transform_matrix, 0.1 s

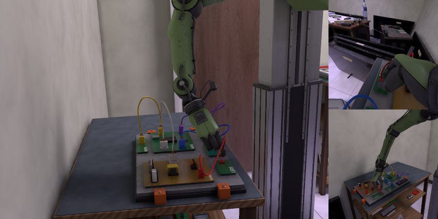R 172 -469 856, 6 42 -90, 95 -30 -8, 0, tips 16 36 124, 16 58 125, 6 45 62, -10 43 56. Base. Camera 1052 -966 1271, -90 33 -27, 35 93 -5
matrix: 0.307 0.950 0.059 0.172 0.854 -0.302 0.424 -0.469 0.420 -0.080 -0.904 0.856; gripper: 0.000; thumb: 0.016 0.036 0.124; index: 0.016 0.058 0.125; middle: 0.006 0.045 0.062; ring: -0.010 0.043 0.056
base: 0.000 0.000 0.000

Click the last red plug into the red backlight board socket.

matrix: 0.281 0.955 0.095 0.174 0.857 -0.294 0.422 -0.470 0.431 -0.037 -0.901 0.850; thumb: 0.017 0.049 0.120; index: 0.018 0.044 0.120; ring: -0.010 0.042 0.056
